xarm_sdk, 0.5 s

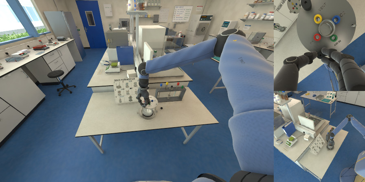R 708 -133 1003, 0 0 -100, -73 -69 0, 11, tips 0 -17 176, 15 16 177, -15 16 177. Base. Camera 142 -16 1646, 76 -9 -65, -12 -99 0
arm.set_servo_cartesian([707.7, -132.9, 1003.0, -179.9, 0.2, -46.7])
arm.set_gripper_position(61)
arm.move_thumb(0.0, -17.3, 175.6)
arm.move_index(15.2, 15.8, 176.6)
arm.move_middle(-15.2, 16.4, 176.8)
base.move(0.0, 0.0, 0.0)

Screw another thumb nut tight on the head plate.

arm.set_servo_cartesian([707.7, -135.0, 1002.6, -180.1, 0.3, -101.6])
arm.set_gripper_position(0)
arm.move_thumb(0.0, -1.3, 168.6)
arm.move_index(15.2, 6.0, 172.7)
arm.move_middle(-15.2, 4.4, 172.8)
